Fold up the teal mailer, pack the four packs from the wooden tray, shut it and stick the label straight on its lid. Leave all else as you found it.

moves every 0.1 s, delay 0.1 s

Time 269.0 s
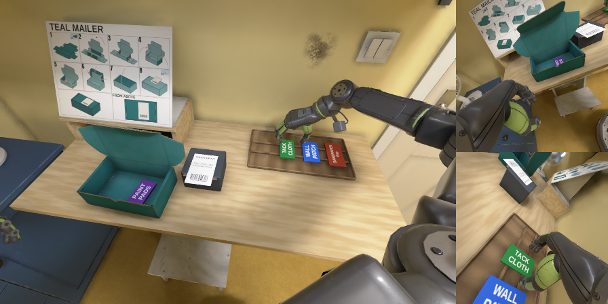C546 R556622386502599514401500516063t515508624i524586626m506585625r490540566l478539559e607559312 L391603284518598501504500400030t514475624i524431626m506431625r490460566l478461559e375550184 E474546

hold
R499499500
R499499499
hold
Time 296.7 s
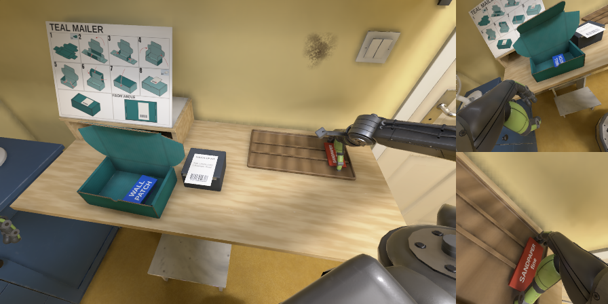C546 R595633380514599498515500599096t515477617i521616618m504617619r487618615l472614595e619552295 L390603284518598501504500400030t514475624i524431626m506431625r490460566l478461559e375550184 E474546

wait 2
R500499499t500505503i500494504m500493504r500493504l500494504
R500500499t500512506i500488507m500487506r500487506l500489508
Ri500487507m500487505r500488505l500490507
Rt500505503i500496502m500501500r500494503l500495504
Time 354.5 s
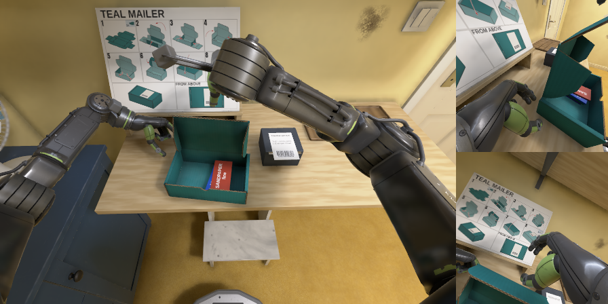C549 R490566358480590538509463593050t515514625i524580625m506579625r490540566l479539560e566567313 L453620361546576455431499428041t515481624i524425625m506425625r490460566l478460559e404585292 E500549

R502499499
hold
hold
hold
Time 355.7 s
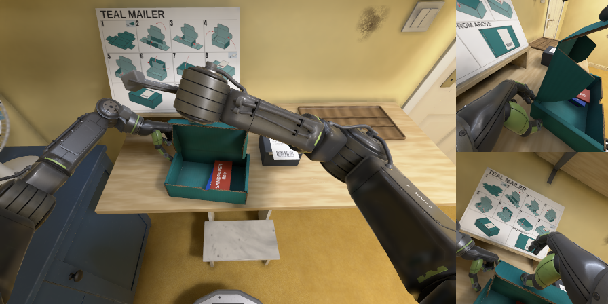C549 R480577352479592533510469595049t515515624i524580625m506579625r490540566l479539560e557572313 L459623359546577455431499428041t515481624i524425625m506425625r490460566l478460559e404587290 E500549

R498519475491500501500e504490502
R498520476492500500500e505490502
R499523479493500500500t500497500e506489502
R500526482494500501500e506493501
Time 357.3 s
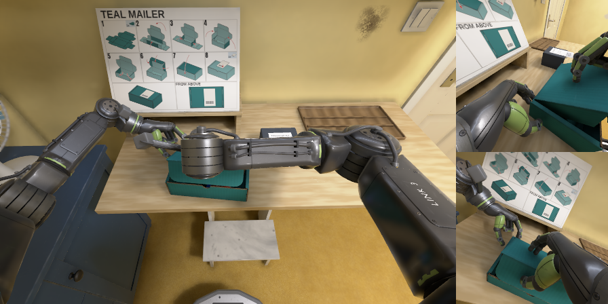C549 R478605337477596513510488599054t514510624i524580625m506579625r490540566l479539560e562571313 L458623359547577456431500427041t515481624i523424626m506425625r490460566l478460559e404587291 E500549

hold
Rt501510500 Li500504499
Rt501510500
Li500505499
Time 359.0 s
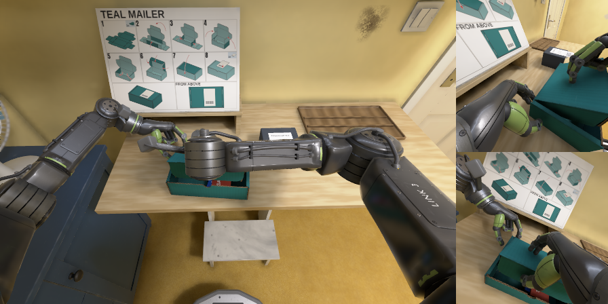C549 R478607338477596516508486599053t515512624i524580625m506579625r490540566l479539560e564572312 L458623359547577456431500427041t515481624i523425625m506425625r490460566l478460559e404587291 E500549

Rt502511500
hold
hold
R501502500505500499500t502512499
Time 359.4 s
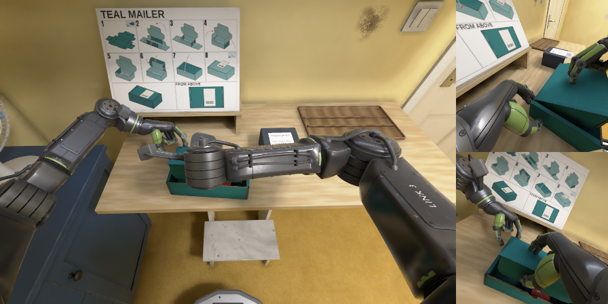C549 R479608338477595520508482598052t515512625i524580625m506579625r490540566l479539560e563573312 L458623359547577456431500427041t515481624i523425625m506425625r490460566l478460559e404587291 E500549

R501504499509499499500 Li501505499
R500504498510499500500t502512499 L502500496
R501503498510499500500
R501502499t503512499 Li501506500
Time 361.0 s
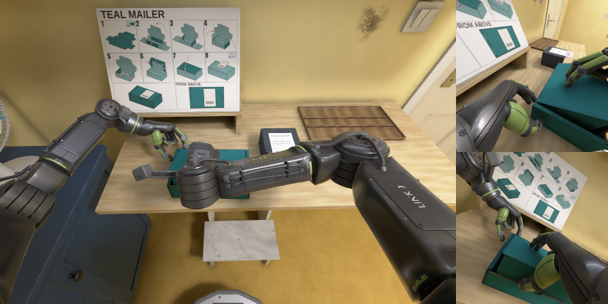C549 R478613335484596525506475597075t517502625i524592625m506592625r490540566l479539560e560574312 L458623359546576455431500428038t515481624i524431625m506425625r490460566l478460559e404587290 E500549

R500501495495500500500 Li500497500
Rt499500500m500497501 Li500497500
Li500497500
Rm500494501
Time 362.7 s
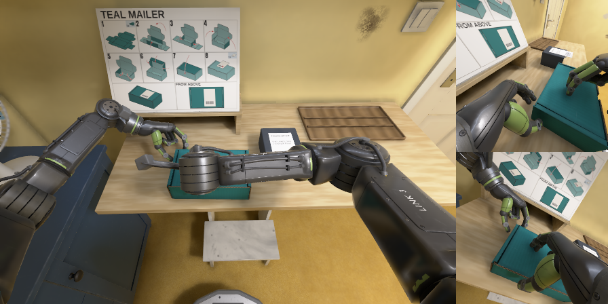C549 R478617332483598508506493600075t515501625i524592625m507589625r490540566l479539560e561577311 L458623359546577455431500428040t515481624i524426625m506425625r490460566l478460559e404587290 E500549

hold
R502497499t500504499i500493500m499492500 Lt500506500i500494500m500494500
R511482501502498500500t500510499i500487500m500488500 Lt500518500i500482500m500482500
R522467503505495500500t499510500i500487500m500488500e525480503 Lt500527500i500471500m500472500
R535469505508491500500t499512500i500487500m500488500e543478499 Lt500523499i500476499m500475500
R544479506510489500500t500512500i500488500m500488500 Lt500515498
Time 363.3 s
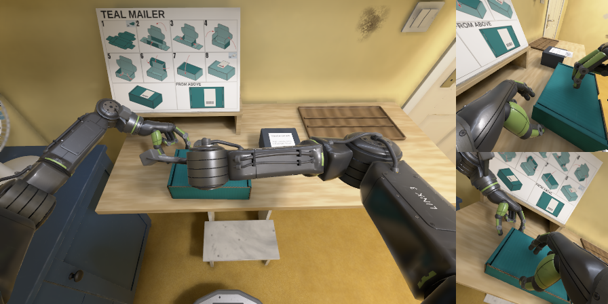C549 R483610333483598511502489599055t515510624i524581625m506579625r490540566l479539560e567573312 L459623359546576455431500428075t515498625i524407626m506408626r490460566l478460559e404587290 E500549

R549487507511488499500t500510500i500489500m500495500
R550492507512488499500t500510500i500495500m500495500 L498496499500499500500
R550497506512488501500t500499500i499500500m500499500e565495463 L485485497500494500500
R548499504513489502500t501506498i499496499m500493498r500500499l500500499e563495456 L473472494501490501500
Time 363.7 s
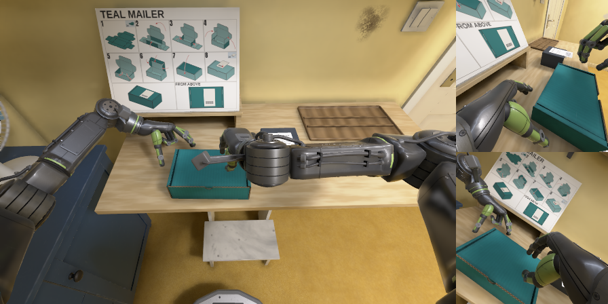C549 R503603337481595524485473595031t515522624i524568625m506569625r490540566l479539560e593568304 L458623359546576455431500428096t515512623i524395624m507393626r490460566l478460559e403587290 E500549

R544499501514491504500t500504500i500498500m500499500r500499500l500499500 L476464489504492502500
R541501499514492506500t501509499i500496500m500497499r500500499l500500499 L487463483506495504500
R538502497514494508500t501517496i499493498m500493498r500500497l500500498 L498469479508495507500
R534503495514496509500t500501500i500499500m500499500r500500501l500501500 L506479475510494510500
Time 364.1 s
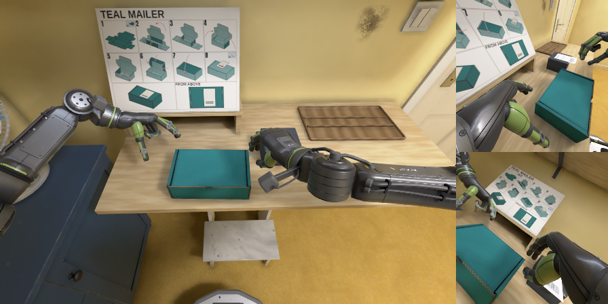C549 R522603340471587539473453584022t515528624i524566625m506565625r490540566l479539559e618568283 L449609355548580465440502420096t515513623i524395624m506393625r490460566l478460559e391583281 E500549

R529505494514497510500t499494502i500503501m500504502l500500501 L509486474512494510500
R524505493514498512500m500506502r500500502 L510488475512495510500
R521506492513498512500 L510489475512495510500
R519508493512499512500t500499500 L510491476512494510500
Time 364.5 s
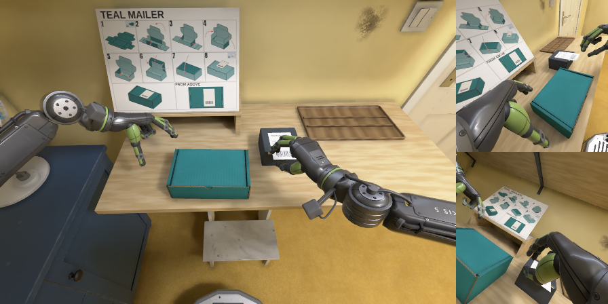C549 R535604338457572555478433571022t515528624i523566625m506566625r490540566l478539559e628571263 L452603345537592484447507415096t515513623i524395624m506393625r490460566l478460559e381577270 E500549

R518511494512500512500 L511492476512494510500
R518513496513500512500 L511492476511495509500
R515517500512499511500 L507494484507497506500e495493495
R511521504509498509500
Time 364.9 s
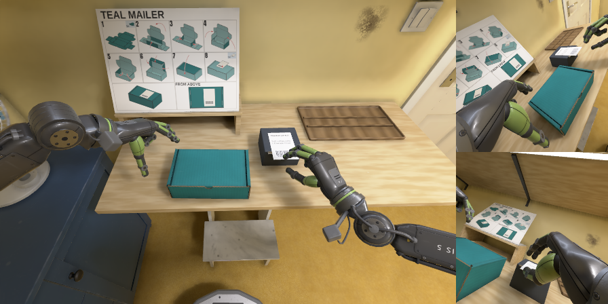C549 R543608337445552566490418556024t515528624i523566626m506567625r490540566l478539559e630575254 L456599335523597504453515413096t515513623i524395624m506393625r490460566l478460559e376574265 E500549

R506520506506499506500
R502516507
R500508504501500501500
hold
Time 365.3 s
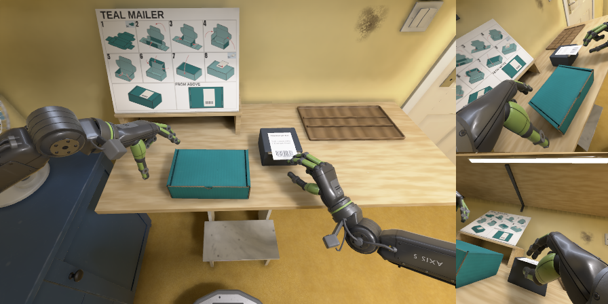C549 R546616339439540569497413548024t515527624i523566626m506567625r490540566l478539559e627582255 L456599334521598506454515413096t515513623i524395624m506393625r490460566l478460559e376572264 E500549

L500499498
hold
hold
hold
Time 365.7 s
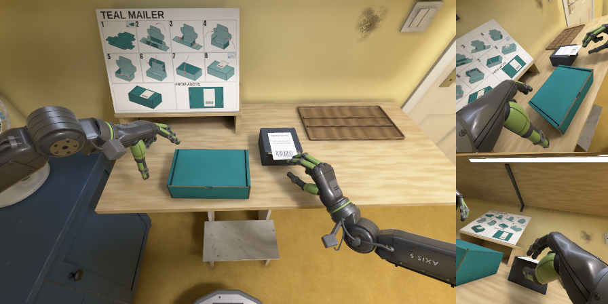C549 R546617339439539569498412548024t515527624i523566626m506567625r490540566l478539559e627583255 L456599334521598506454515413096t515513623i524395624m506393625r490460566l478460559e376572264 E500549

hold
L499500499
hold
hold
hold
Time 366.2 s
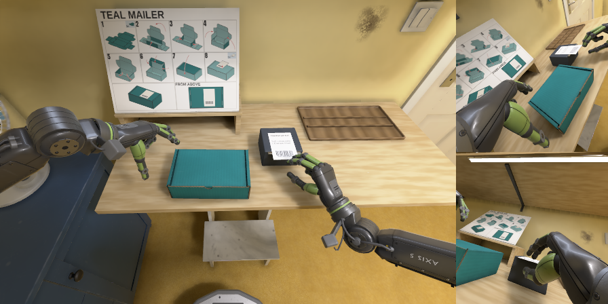C549 R546617339439539569498412548024t515527624i523566626m506567625r490540566l478539559e627583255 L456599334521598506454515413096t515513623i524395624m506393625r490460566l478460559e376572264 E500549

R500497509
R500495518500501500500
R499495520 L500499499
R499498516
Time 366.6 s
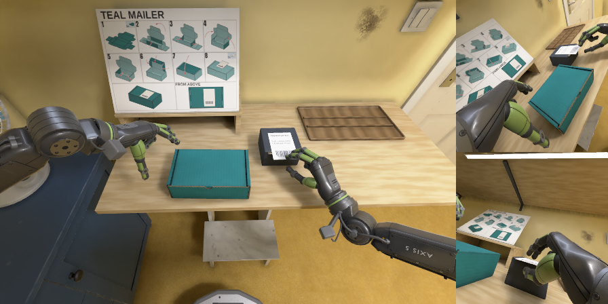C549 R546616345440539569498412548024t515527624i523566626m506567625r490540566l478539559e626584257 L456599334521598506454515413096t515513623i524395624m506393625r490460566l478460559e376572264 E500549

R500499511
R500499506
R500499503
hold
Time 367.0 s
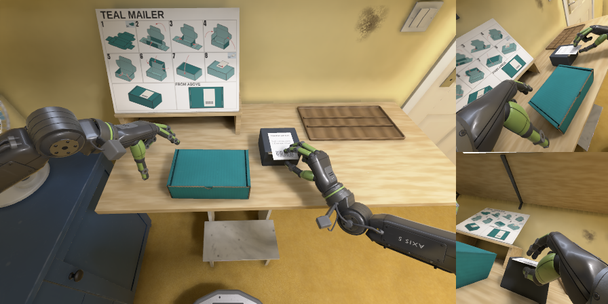C549 R545616349440540569498412548024t515527624i523566626m506567625r490540566l478539559e624585260 L456599334521598506454515413096t515513623i524395624m506393625r490460566l478460559e376572264 E500549

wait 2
Rt500505500i500495500m500495500
hold
R500500499t500505500i500494500m500495500
Rt500505500i500494500m500495500
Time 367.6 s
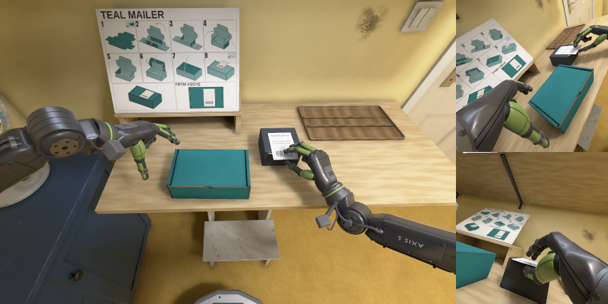C549 R545616350440540569498412548017t515531624i523563626m506563626r490540566l478539559e624585260 L456599334521598506454515413096t515513623i524395624m506393625r490460566l478460559e376572264 E500549

Rt500504500i500494500m500495500
Rt500504500i500494500m500494500
Rt500505500i500494500m500494500
Rt500505500i500495500m500494500
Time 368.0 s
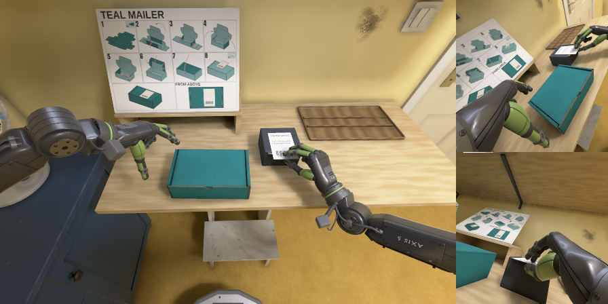C549 R545616350440539569498412548005t515536624i523556626m506557626r490540566l478539559e624586260 L456599334521598506454515413096t515513623i524395624m506393625r490460566l478460559e376572264 E500549

Rt500501499i500498499m500498499
Rt501507497i499496498m500496497r500500499l501500499
Rt501513495i499495497m499493496r500500497l501500497
R500499499t502516494i498493497m499491495
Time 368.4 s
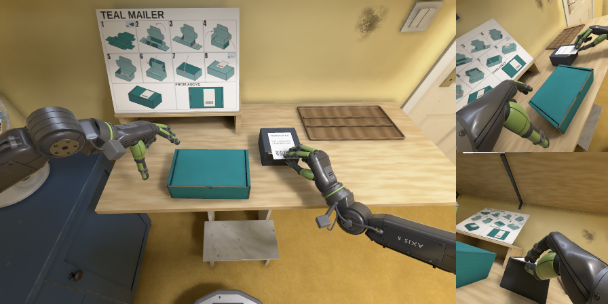C549 R545616350440539569498412548000t515538624i523551625m507555626r490540566l479539559e624586260 L456599334521598506454515413096t515513623i524395624m506393625r490460566l478460559e376572264 E500549

Rr500500497l501500497
Rm499490495r500500497l501500498
R500501499r500500497l500500498
Ri499493497r500500497l500500498
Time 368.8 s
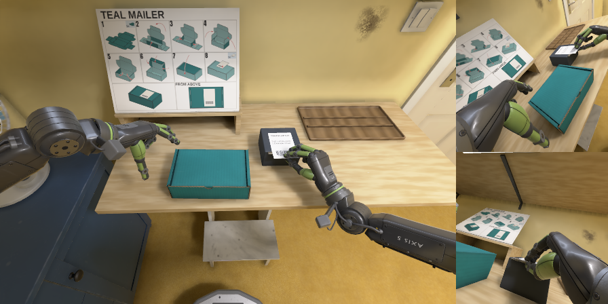C549 R545616350440539570498412548000t515540623i523550625m506555625r490540562l479539556e624586260 L456599334521598506454515413096t515513623i524395624m506393625r490460566l478460559e376572264 E500549

Rr500500497l500500498
R501502499
Rr500501498l500501498
hold
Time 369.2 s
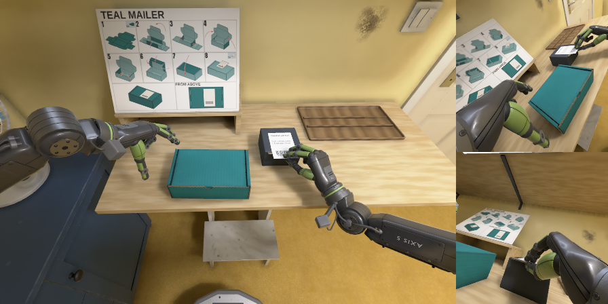C549 R545616350440539570498412548000t515540624i523550625m506555625r490539559l479539553e624586260 L456599334521598506454515413096t515513623i524395624m506393625r490460566l478460559e376572264 E500549

hold
R501495502493501500500r499501499l500501499
R501488505487501499500
R501483506486500499500
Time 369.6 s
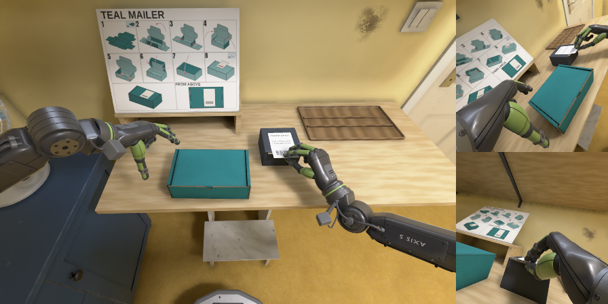C549 R545615350440544567498415553000t516540624i523550625m506554625r490541557l478541551e624585260 L456599334521598506454515413096t515513623i524395624m506393625r490460566l478460559e376572264 E500549

R500482507487500500500m500493496r500502499l500501499
R500481506489500500500
R500480505492499500500
R500478506t500514495i498492496m499496498
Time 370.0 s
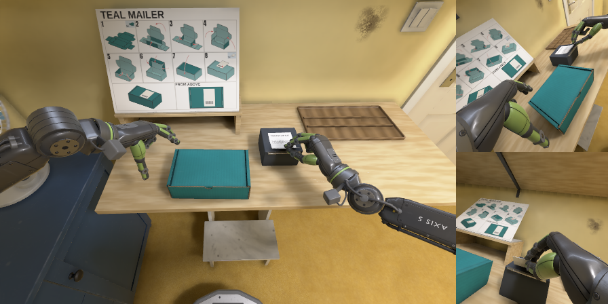C549 R545608353441556558498427568000t516540623i524551625m507551624r490543556l478542551e627579260 L456599334521598506454515413096t515513623i524395624m506393625r490460566l478460559e376572264 E500549

R500477506e502487506
R499476506
R497476504501500500500 L500499499
R485479491507501500500
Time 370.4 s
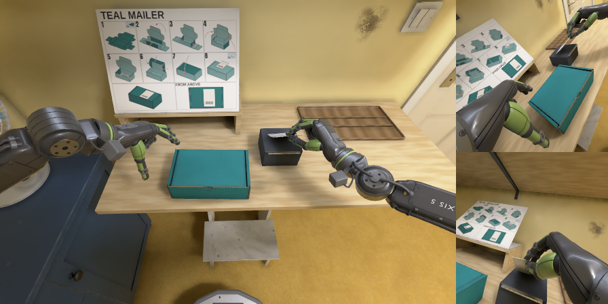C549 R545599356440557557498428569000t516541623i524551624m506552625r490543556l478542550e628573262 L456600334521598506454515413096t515513623i524395624m506393625r490460566l478460559e376572264 E500549

R471483477513501500500
R462492469517501500500
R458499468518501500500e484531510
R455503471516501500500e478536515
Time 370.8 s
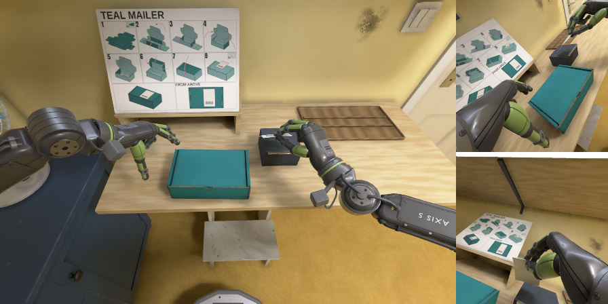C549 R532593347441544568498415553000t516541623i524551624m506552625r490543556l478542550e626578263 L456599334521598506454515413096t515513623i524395624m506393625r490460566l478460559e376572264 E500549

R452505476513501501500e471540517
R451508483510501501500e465541518
R450508487507500500500e460538518
R454507491504500500500e463531517
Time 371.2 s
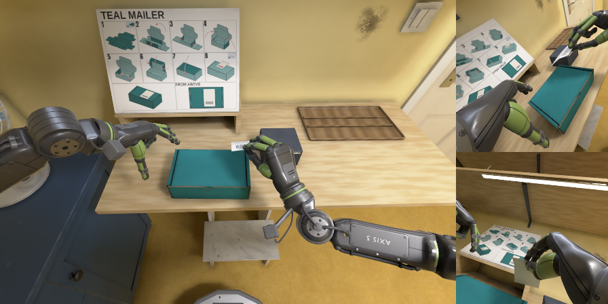C549 R511596337442530576500407537000t516541623i524551624m506552625r490543556l478542550e614594270 L456599334521598506454515413096t515513623i524395624m506393625r490460566l478460559e376572264 E500549

R462506495503500500500e467523514
R472504498e474515510
R481502499e482509506
R491501498e491505503
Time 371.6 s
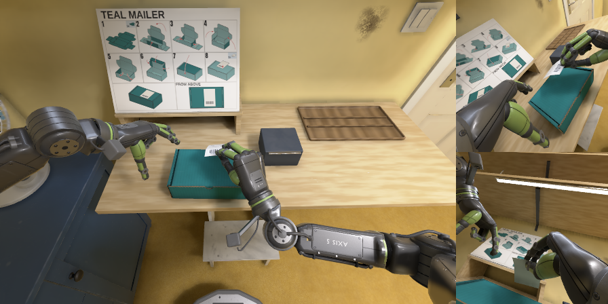C549 R496598336442528577500406534000t516541623i524551624m506552625r490543556l478542550e600605276 L456599334521598506454515413096t515513623i524395624m506393625r490460566l478460559e376573264 E500549

hold
Rt501513495i497491496
hold
hold
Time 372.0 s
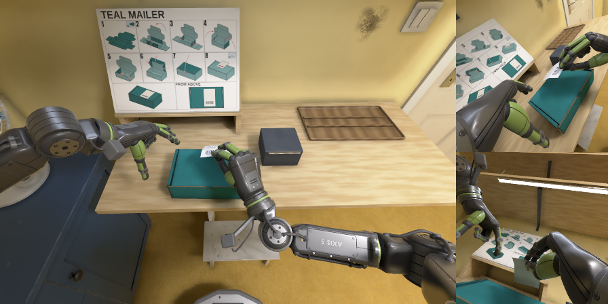C549 R494598335442528577500406534000t516541623i524551624m506552625r490543556l478542550e597607277 L456599334521598506454515413096t515513623i524395624m506393625r490460566l478460559e376572264 E500549

hold
R500504499500502502500
R500508497500503504500
R500509496500504505500
R500508497500504505500
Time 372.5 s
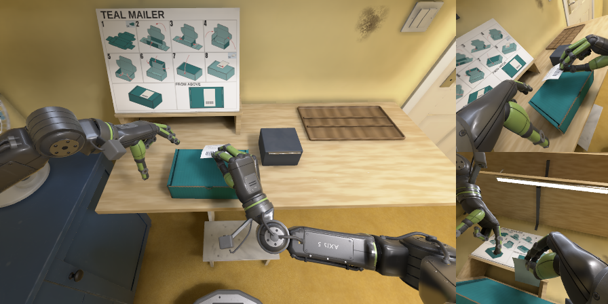C549 R494600335443527578503406534000t515541623i523551624m506552625r490543556l478542550e596608275 L456599334521598506454515413096t515513623i524395624m506393625r490460566l478460559e376572264 E500549

R500505497
R501501498500501501500
hold
hold
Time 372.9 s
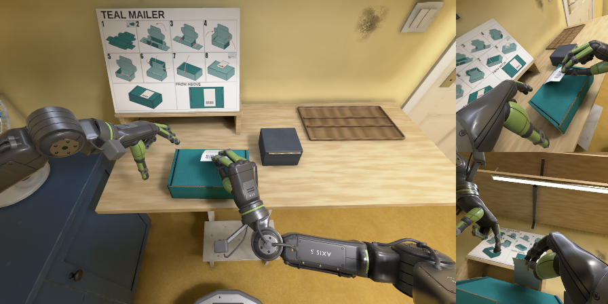C549 R494603334445524580509406534000t515541623i523551624m506552625r490543556l478542550e593611274 L456599334521598506454515413096t515513623i524395624m506393625r490460566l478460559e376572264 E500549

R501503498
R500507497
R500508495498500500500
R501507494497500500500 L505500499
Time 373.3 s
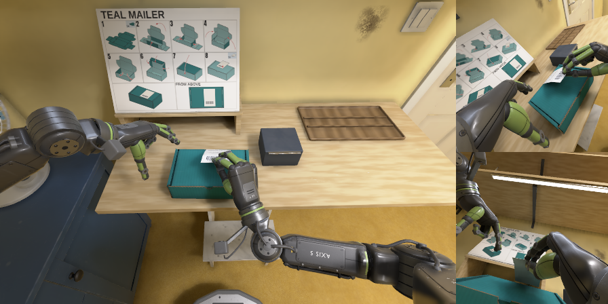C549 R494605334445524580509406534000t515541623i523551624m506552625r490543556l478542550e593612273 L456599334521598506454515413096t515513623i524395624m506393625r490460566l478460559e376572264 E500549

R501507494496500500500 L523505499
R501508495496500500500 L543511499
R502508496496500501500 L551516499
R502507496496500501500 L548521499
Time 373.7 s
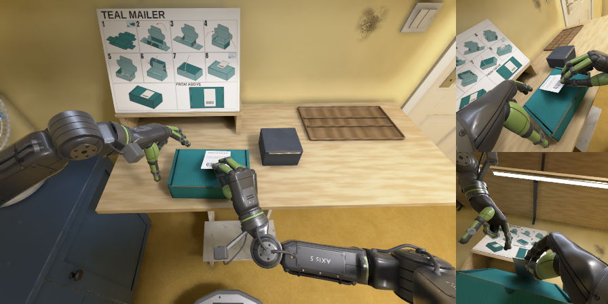C549 R494608332445529579509408539000t515541623i523551624m506552625r490543556l478542550e593613271 L466602335521598506454515413096t515513623i524395624m506393625r490460566l478460559e382578271 E500549

R501504497497500500500 L537526498
Rt500512495i497490496 L525528498
L513523498
L506517498
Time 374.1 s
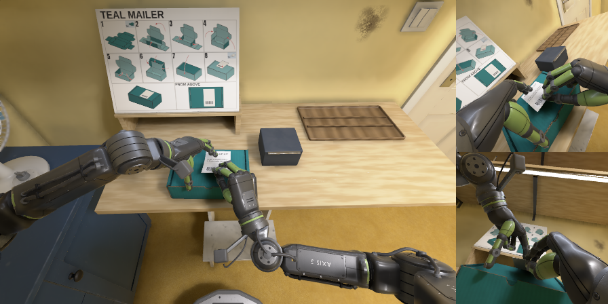C549 R494611331445532577509410543000t515541623i523551625m506552625r490543556l478542550e593613270 L482613335521598506454515413096t515513623i524395624m506393625r490460566l478460559e393589279 E500549

L502509499
R500499499
Lm500501500
hold
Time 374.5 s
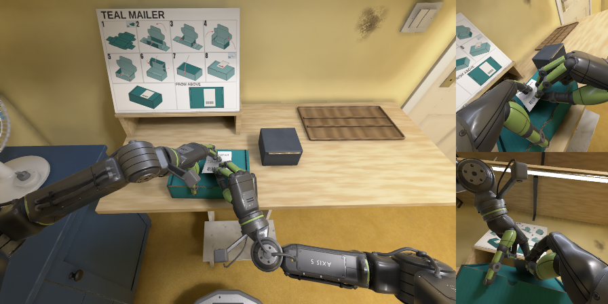C549 R494611331445532577509410543000t515540623i522550625m506552624r490543556l478542550e593614270 L484618335521597507454517413096t515513623i524395624m507393625r490460566l478460559e394592279 E500549

Rt501510496i499494497m500497498
R501498499t500503499i500498499m500499499 L500502499m499501501
R501497500t500499500i500501500m500501500
R501496500t500497500i500503500m500503500 L500503499
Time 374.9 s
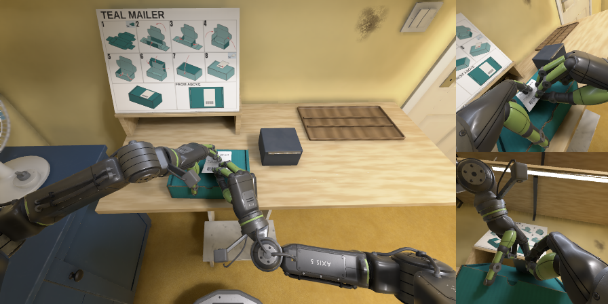C549 R494611331445532577509410543000t515540623i522550625m506552624r490543556l478542550e593613270 L484618335521597508454517413096t515513623i524395624m507393625r490460566l478460559e394592279 E500549

R501496500t500495500i500505500m500505500
R501497500t500490501i500511501m500509501r500500503l500498504e501497504 L500504499m499501501
R501497499t501490501i501510501m500508501r500499504l500499503
R501498493t501491501r500498507l501498505
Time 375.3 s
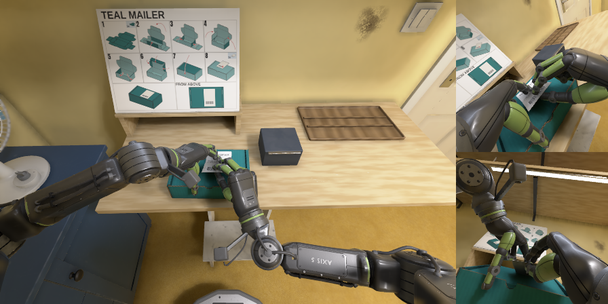C549 R494610332445532577509410543008t514534624i522556625m506558625r490543557l478541551e593613271 L484618335521597508454517413096t515513623i524395624m506393625r490460566l478460559e394592279 E500549

R500499487t502494500r500499504l501499502
R500498482r500501503l500500502
R503496478t504501499r500500502l500500502
R519491474t505503499r500500502 Lt499496501m497502502
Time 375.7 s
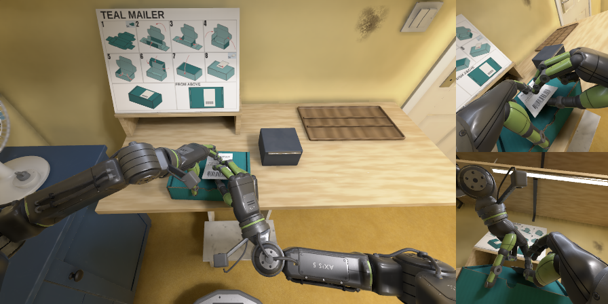C549 R494610328446532578509410543025t512523625i523563625m506563625r490541563l478540556e594613269 L484618335522597508453518413096t516516622i524395624m508393625r490460566l478460559e394592278 E500549

R537485474t504503500e538481482 Lt498495502
R548482478t502503500r500500502l500500502e547470482 Lm498504502
R550481485t501503500r500499501e547463481 Lt498495501m498505501
R551480490t500503500r500499501e546456479 Lt499496501m499506501
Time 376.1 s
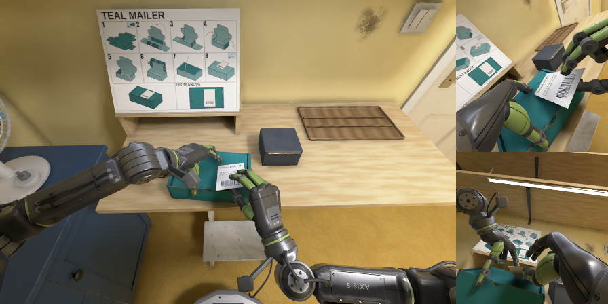C549 R508604318445532577509410543022t517526624i523563625m506563625r490541565l478540558e608606263 L484618335522597508454517413096t515514623i524395624m506391625r490460566l478460559e394592279 E500549

R547481493t499502500l501500501e540453479 Lt499496501
R528488496 Lm499507501
hold
R500500500t499500500 Lm499507501
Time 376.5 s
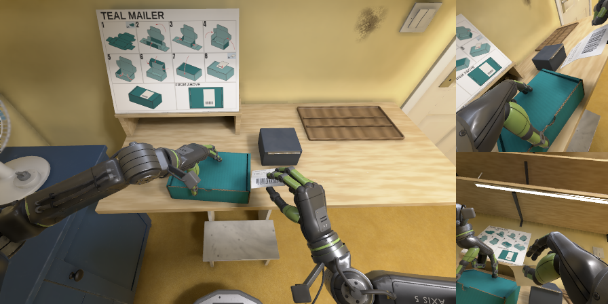C549 R526597314445532577509410543019t517529624i523563625m506563625r490540566l479539559e624589255 L484618335521597508454517413096t515513623i524395624m506391625r490460566l478460559e394592279 E500549

Lm500508502
Rt498500501 Lt499495502
Lm500509502
hold
